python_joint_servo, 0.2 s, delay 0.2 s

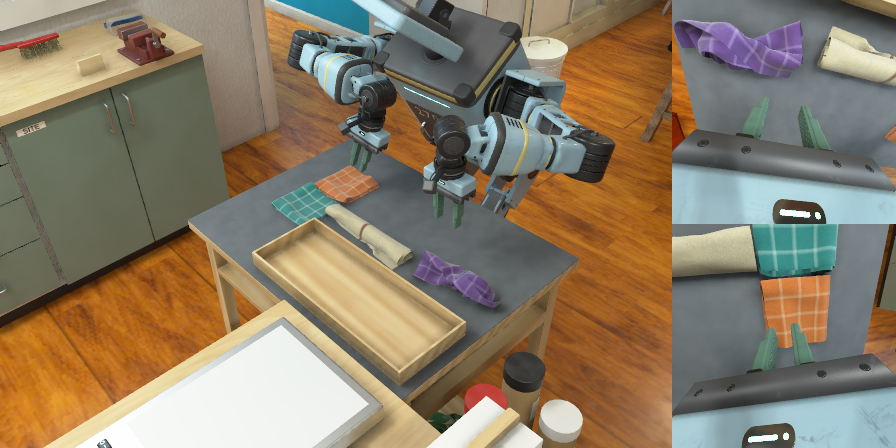R joints 144 4 -94 96 101 -97 81, 454 18 942, 16 -21 -97, 14 -96 23, 21. L joints 143 62 -91 101 -78 105 40, 495 363 976, -1 0 -100, -1 -100 0, 43. Torso joints 308. Base. Camera 1408 1125 1890, -48 -62 -62, -76 65 -6
right.servo_j([2.515, 0.071, -1.648, 1.673, 1.762, -1.698, 1.415])
right.gripper.move(0.021)
left.servo_j([2.491, 1.084, -1.582, 1.765, -1.354, 1.830, 0.697])
left.gripper.move(0.043)
torso.move(0.308)
base.move(0.000, 0.000, 0.000)

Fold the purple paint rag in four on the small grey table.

right.servo_j([2.529, 0.177, -1.585, 1.811, 1.701, -1.623, 1.339])
right.gripper.move(0.024)
